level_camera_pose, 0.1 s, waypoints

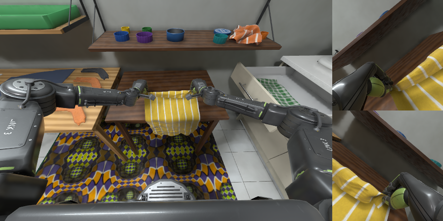R 171 470 571, -8 85 53, -13 -53 84, 0, tips 14 36 125, 22 50 125, 4 51 126, -13 48 122, -27 49 110. L -132 473 567, 6 85 52, -11 53 -84, 0, tips 13 -39 125, 22 -49 125, 4 -50 125, -13 -47 122, -27 -49 109. Base. Head -1 50. Camera 1327, 0 77 64, 100 0 0
R543618393492585553487447584000t500500500i500500500m500500500r500500500l500500500 L467618392506585552489553416000t500500500i500500500m500500500r500500500l500500500 B500500500 E500500

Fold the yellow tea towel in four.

R543617393492584553487446583000t505535483i496480490m501490493r500499500 L467618392506585552490553416000t506464482i497518491m500507496l500499500 B501500500 E500498
